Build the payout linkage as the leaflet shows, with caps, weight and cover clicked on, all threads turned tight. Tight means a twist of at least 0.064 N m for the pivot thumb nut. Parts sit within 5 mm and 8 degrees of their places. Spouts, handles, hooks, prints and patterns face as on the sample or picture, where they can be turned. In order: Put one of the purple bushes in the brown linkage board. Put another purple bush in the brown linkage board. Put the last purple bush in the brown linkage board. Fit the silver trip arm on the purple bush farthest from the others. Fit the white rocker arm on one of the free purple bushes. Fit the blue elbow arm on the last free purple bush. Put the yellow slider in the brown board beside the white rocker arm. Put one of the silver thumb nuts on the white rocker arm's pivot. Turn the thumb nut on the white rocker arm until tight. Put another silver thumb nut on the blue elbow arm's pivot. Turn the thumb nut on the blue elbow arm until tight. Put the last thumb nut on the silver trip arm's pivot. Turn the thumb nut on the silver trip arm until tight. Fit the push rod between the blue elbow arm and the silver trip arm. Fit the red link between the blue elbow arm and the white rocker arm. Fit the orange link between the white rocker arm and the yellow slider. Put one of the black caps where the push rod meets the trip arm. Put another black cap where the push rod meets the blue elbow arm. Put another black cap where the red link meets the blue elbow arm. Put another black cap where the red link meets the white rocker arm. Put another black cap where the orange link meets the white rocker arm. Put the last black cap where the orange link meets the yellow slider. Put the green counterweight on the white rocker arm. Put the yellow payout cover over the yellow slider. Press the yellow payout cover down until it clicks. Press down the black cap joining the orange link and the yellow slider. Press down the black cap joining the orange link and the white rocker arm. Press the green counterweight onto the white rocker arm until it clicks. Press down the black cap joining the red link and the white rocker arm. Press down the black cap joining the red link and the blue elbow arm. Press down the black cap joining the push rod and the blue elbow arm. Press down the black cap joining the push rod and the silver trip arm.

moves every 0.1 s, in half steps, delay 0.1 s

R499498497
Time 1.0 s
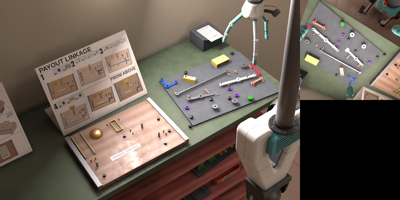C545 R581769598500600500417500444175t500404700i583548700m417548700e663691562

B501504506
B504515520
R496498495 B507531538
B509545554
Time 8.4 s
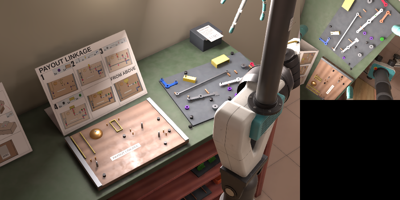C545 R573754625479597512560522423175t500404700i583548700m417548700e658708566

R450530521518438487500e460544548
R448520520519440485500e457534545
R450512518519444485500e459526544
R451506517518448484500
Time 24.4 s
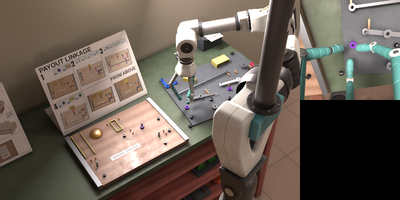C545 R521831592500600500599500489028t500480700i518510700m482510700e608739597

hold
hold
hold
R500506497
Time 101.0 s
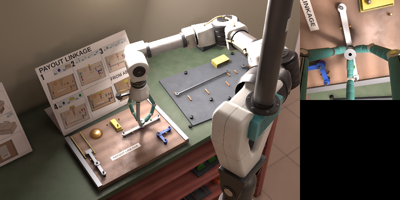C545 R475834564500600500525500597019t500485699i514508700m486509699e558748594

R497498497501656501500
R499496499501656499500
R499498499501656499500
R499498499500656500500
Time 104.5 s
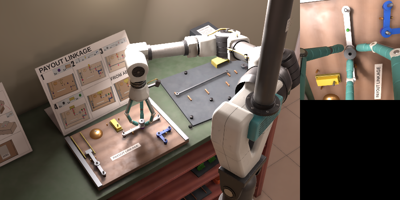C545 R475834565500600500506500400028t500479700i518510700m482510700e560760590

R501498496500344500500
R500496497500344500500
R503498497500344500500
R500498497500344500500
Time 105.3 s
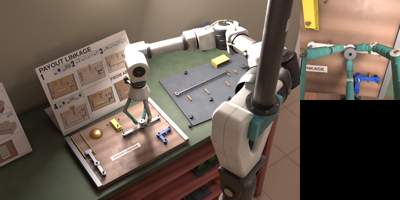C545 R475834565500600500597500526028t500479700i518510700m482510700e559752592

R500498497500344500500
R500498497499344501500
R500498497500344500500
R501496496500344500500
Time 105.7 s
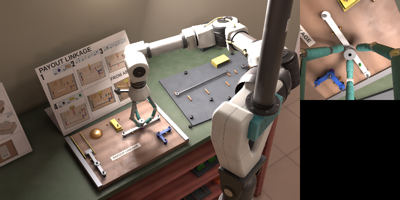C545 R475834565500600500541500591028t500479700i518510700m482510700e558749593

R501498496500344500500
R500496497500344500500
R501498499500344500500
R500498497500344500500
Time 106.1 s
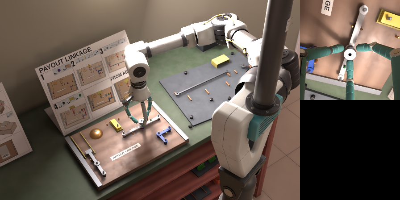C545 R475834564500600500456500590028t500479700i518510700m482510700e558746594

R500498497500344500500
R500498497500372500500t500505500i495498500m505498500
R500498497500418500500
Rt500505500i495498500m505497500
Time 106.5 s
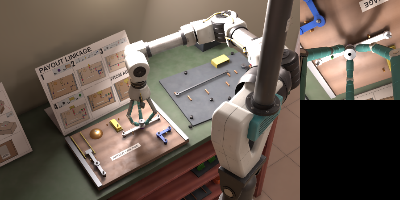C545 R475834564500600500404500529023t500482700i516509700m485509700e557744595

Rt500500499i495497500m500500499
Rt500505498i495497498m505497498
Rt500510497i491494496m511494496
Ri491495496
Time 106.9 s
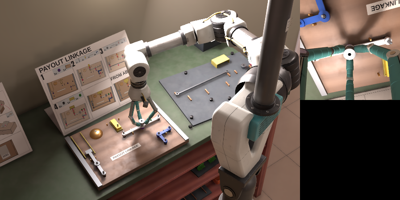C545 R475834564500600500402500520021t500482699i514508700m485508699e557743595

hold
R500496497500526500500
R500496497500572500500
R500496497500618500500
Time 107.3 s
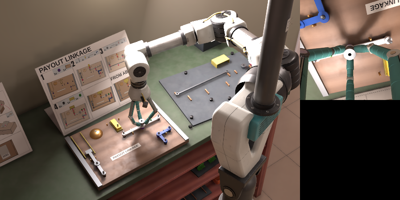C545 R475834564500600500403500526019t500484699i514507699m486509699e557743595

R500496497500644500500
R500498497500654500500i489496496m510492496e504510498
R500498497501656499500t500510497i488495496m512491496
R500498497501656499500t500511497i487494495m513490495
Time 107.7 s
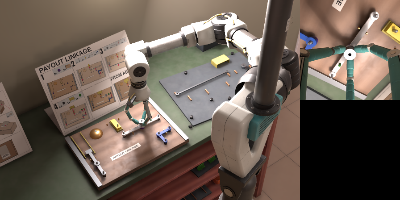C545 R475834564500600500451500587019t500484699i513508699m486508699e558746594

R500498497500656500500i486493495m514490495
R500498497500656500500
R501496499500656500500
R500496497500656500500m514490494
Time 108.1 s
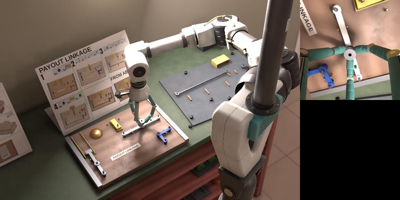C545 R475834565500600500536500593019t500484699i513508699m486508700e558748594

R501498496500656500500
R501498496500656500500
R501498496501656499500
R501498496501656499500
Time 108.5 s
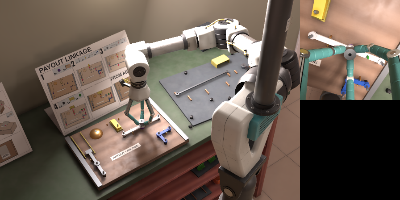C545 R475834565500600500595500531019t500484699i513507699m486508699e559751593

R500498497501656499500
R500498497500656500500i485494494
R498496496500656500500
R498498496500656500500
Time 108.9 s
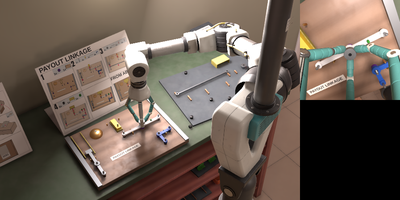C545 R475834565500600500584500446019t500484699i513508699m486509699e560755592

R498498496501656499500
R498498496501656499500
R498498496501656499500
R498498496500656500500
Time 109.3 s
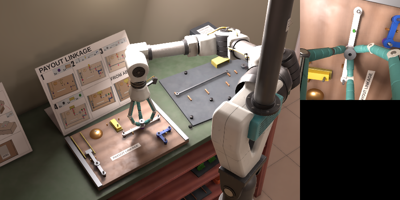C545 R475834565500600500512500401019t500484699i514508699m487509699e560759590

R500496497500656500500
R500496497500630500500
R499496499500582500500i485495495m513489495
hold
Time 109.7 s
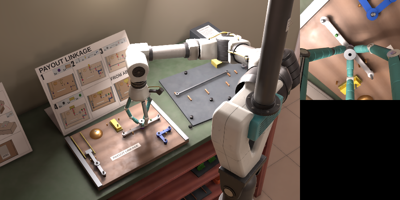C545 R475834564500600499436500423019t500484699i513507699m486508699e561764588

Rt500507498i489498497m509492497
Rt500508497i488497496m510491496
Rt500510497i486495495m512490495
Rt500508497i489496496m510493496
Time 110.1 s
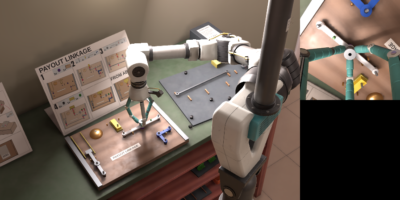C545 R475834564500600499429500430019t500484699i513508699m486508700e561765588

Rt500503499i496499499m503498499
Rt500499500i501500500m500501500
Rt500499500i501501500m499501500
R500498497t500498500i501501500m498501500
Rt500498500i501501500m497501500
Rt500498500i502502500m497501500
hold
R500498497500492500500i501501500
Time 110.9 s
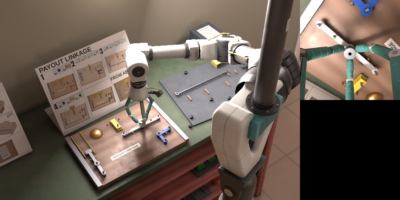C545 R475834564500600499429500430027t500480700i516510700m482510700e561765588

R500498497500452500500
R500498497501404501500
R500498497501366501500
R500498497501350501500
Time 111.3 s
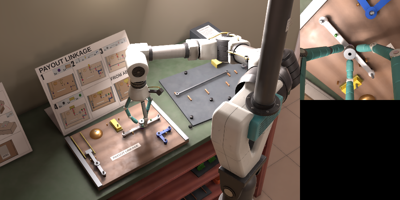C545 R475834564500600499446500416029t500479700i518511700m482510700e561764588

R500496497500346500500
R500498497500344500500
R501498499500344500500
R503498497500344500500
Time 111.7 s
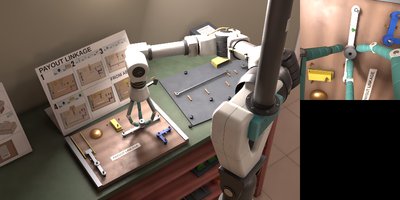C545 R475834564500600500528500404029t500479700i518511700m482510700e560759590

R501496499501344501500
R501498496500344500500
R500498497500344500500
R500498497500344500500
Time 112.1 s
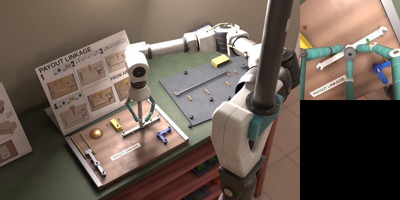C545 R475834565500600500592500461029t500479700i518511700m482510700e560755592

R500496497500344500500
R500496497500344500500
R500498497500344500500
R500498497500344500500
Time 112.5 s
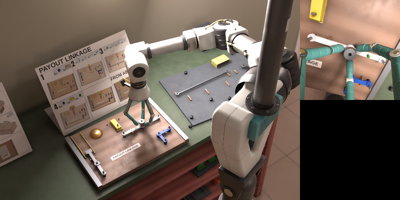C545 R475834565500600500589500546029t500479700i518511700m482510700e559751593

R500498497499344501500
R500498497499344501500e499476507
R501498496500344500500
R500498497500344500500
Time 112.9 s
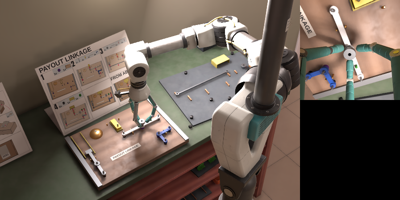C545 R475834565500600500520500598029t500479700i518511700m482510700e558748594

R500496497500344500500
R500498497500344500500
R500496497500344500500
R500498497500352500500t500503500i497498500m503499500
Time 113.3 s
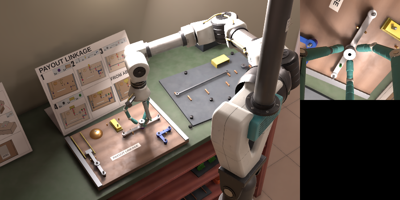C545 R475834565500600500437500578029t500479700i518511700m482510700e557745594

R500498497500394500500t500505500i495497500m505498500
R500498497500442500500t500505500i495497500m505498500
Rt500500499i495497500m505497500
Rt500503499i497497499m502498499
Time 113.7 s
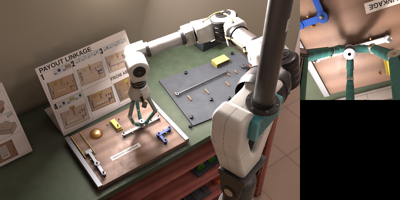C545 R475834564500600500402500522021t500482700i514509700m485509700e557743595

Rt500507498i492494497m507495497
Rt500512497i487492494m512493495
Rt500512496i486491493m514492494
R500498497500508500500
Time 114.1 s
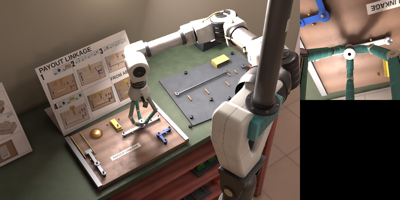C545 R475834564500600500402500520019t500483699i513509700m487508699e557743595

R500498497500548500500i487490495m513491495
R500496497500596500500
R500496497500634500500t500507498i491493497m508493497
R501496496500650500500i490493496
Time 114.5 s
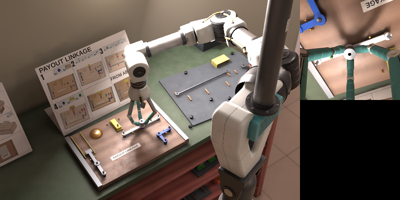C545 R475834565500600500405500532018t500484699i513508699m487508699e557744594

R501498496500654500500t500509497i489493495m510492496
R501498496500656500500t500510497i487492495m511492495
R501498496500656500500t500511497i486491495m513490495
R501498496500656500500
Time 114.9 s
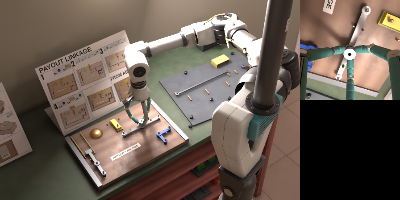C545 R475834565500600500471500596019t500484699i513509699m487508699e558746594

R500498497500656500500
R498498496501656499500i486490494
R498498496501656499500
R498498496501656499500e501514496
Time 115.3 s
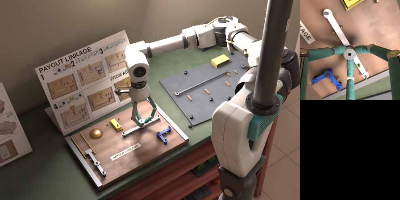C545 R475834565500600500555500583018t500484699i513509699m487508699e559750593

R498498496500656500500
R498498496501656501500
R498498496501656501500
R498498496500656500500
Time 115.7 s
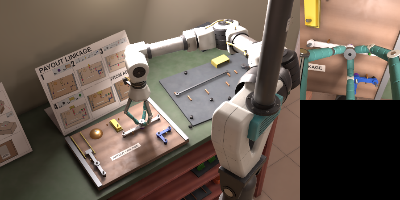C545 R475834565500600500598500521018t500484699i513509699m487509699e559752593

R498498496500656500500
R499498499500656500500
R499498499501656499500
R499498499501656499500
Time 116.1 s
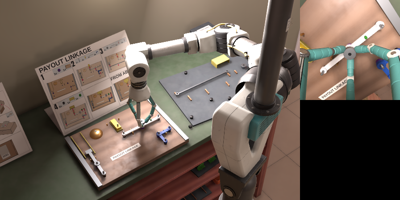C545 R475834564500600500571500429018t500484699i513508699m487509699e560756591

R499498499500656500500
R499498499500656500500m511489495
R500498497500656500500
R500498497501648499500
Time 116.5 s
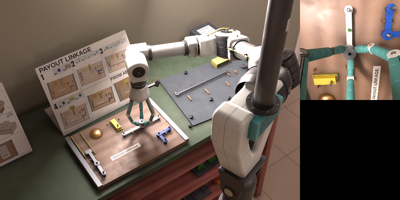C545 R475834564500600500502500400018t500484699i513508699m488509699e560761590

R500498497501608499500
hold
R501498499500522500500t500509497i488492495m510491495
Rt500507498i491493496m508492496
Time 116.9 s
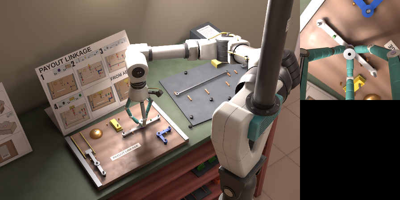C545 R475835564500600500430500428018t500484699i513508699m487508699e561764588

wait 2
Rt500504499i495496498m504496498
Rt500500499i499500500m501500500
Rt500499500i501500500m499500500
Rt500498500i501500500m499500500
Rt500498501i502500500m498500500
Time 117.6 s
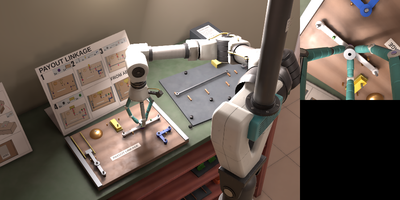C545 R475835564500600500429500430023t500482699i515510700m485509699e561765588

Rt500498500i502501500m498501500
hold
Ri502501500m499501500
R500498497500474500500m499500500
R500498497500426500500t500499500m499500500
R500498497501382501500m499500500
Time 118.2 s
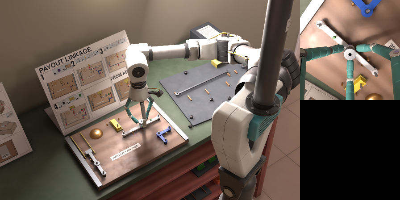C545 R475835564500600499433500425028t500480699i518511700m483510700e561764588

R500498497501356501500
R500496497500348500500
R500498497500344500500
R500498497500344500500
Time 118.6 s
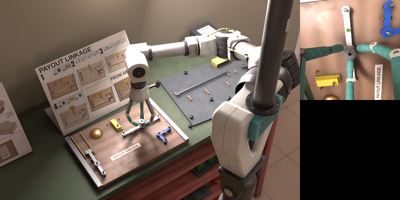C545 R475835564500600500506500400029t500479699i518511700m482510700e560761590

R500498497500344500500
R500496497500344500500
R500498497500344500500
R500498497500344500500
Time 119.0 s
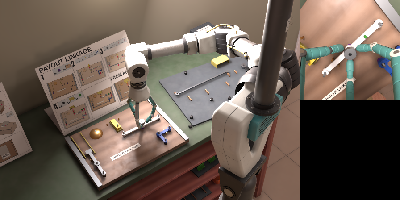C545 R475835564500600500581500441029t500479699i518511700m482510700e559756591

R500498497500344500500
R501496496500344500500
R500496497500344500500
R500498497500344500500
